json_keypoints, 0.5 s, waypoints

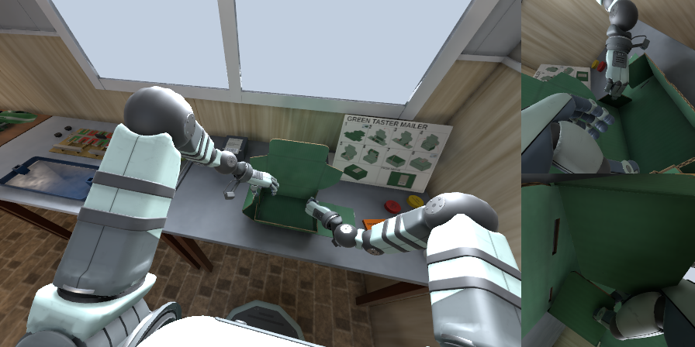R 564 -115 62, 90 -9 -42, 9 100 -1, 0, tips 14 39 102, 13 47 105, 6 38 52, -8 36 47. L 504 79 149, 10 -11 -99, -24 96 -13, 48, tips 12 -9 104, 18 -70 105, 3 -70 105, -10 -70 102. Base. Camera 131 16 696, 64 14 -76, 21 -98 0
{"right": {"points": [455.8, -105.0, 112.6, 563.4, -125.2, 62.5, 565.3, -105.3, 62.3], "thumb": [14.1, 39.3, 102.2], "index": [13.5, 47.5, 105.1], "middle": [5.5, 37.8, 52.3], "ring": [-8.3, 36.5, 47.1]}, "left": {"points": [492.8, 92.5, 268.1, 496.0, 112.0, 144.9, 512.5, 46.5, 153.8], "thumb": [12.5, -9.2, 104.3], "index": [17.7, -69.8, 105.1], "middle": [3.5, -70.1, 104.9], "ring": [-10.5, -69.7, 101.7]}, "base": [0.0, 0.0, 0.000]}

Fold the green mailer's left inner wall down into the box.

{"right": {"points": [455.4, -105.5, 109.0, 563.8, -127.0, 61.2, 565.8, -106.9, 61.0], "thumb": [19.0, 69.0, 81.5], "index": [21.5, 13.7, 82.1], "middle": [5.5, 37.8, 52.2]}, "left": {"points": [465.8, 85.4, 268.6, 475.0, 91.8, 144.4, 507.7, 34.5, 162.7], "thumb": [12.8, -9.0, 104.3], "index": [17.7, -70.2, 105.1], "middle": [3.4, -70.1, 104.8], "ring": [-10.5, -69.5, 101.7]}}
